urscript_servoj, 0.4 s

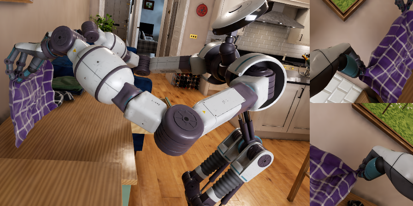R joints 95 37 -47 88 30 -64 38, 986 -230 1169, 48 1 -88, 88 0 48, 0, tips 19 49 154, 30 60 154, 10 62 155. L joints 100 36 -53 84 50 -55 9, 983 164 1164, 46 0 -89, -78 47 -41, 0, tips 22 -47 154, 30 -65 156, 5 -58 152. Torso joints 442. Base. Camera 668 1022 1436, -21 -91 -35, -97 16 15
servoj([1.6519, 0.6439, -0.8122, 1.5369, 0.5179, -1.1156, 0.6685]) # right
rq_move(255) # right
set_thumb([0.019, 0.049, 0.154]) # right
set_index([0.030, 0.060, 0.154]) # right
set_middle([0.010, 0.062, 0.155]) # right
servoj([1.7451, 0.6325, -0.9308, 1.4669, 0.8650, -0.9635, 0.1656]) # left
rq_move(255) # left
set_thumb([0.022, -0.047, 0.154]) # left
set_index([0.030, -0.065, 0.156]) # left
set_middle([0.005, -0.058, 0.152]) # left
set_torso([0.442])
set_base([0.000, 0.000, 0.0000])

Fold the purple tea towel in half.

servoj([1.6323, 0.5969, -0.8292, 1.4201, 0.4137, -0.9387, 0.6911]) # right
set_thumb([0.026, 0.088, 0.135]) # right
set_index([0.028, 0.036, 0.142]) # right
set_middle([0.007, 0.048, 0.148]) # right
servoj([1.7213, 0.5815, -0.9367, 1.3474, 0.8041, -0.8054, 0.1106]) # left
set_thumb([0.027, -0.087, 0.135]) # left
set_index([0.028, -0.035, 0.142]) # left
set_middle([0.007, -0.050, 0.147]) # left
set_torso([0.441])
set_base([0.000, 0.000, 0.0003])
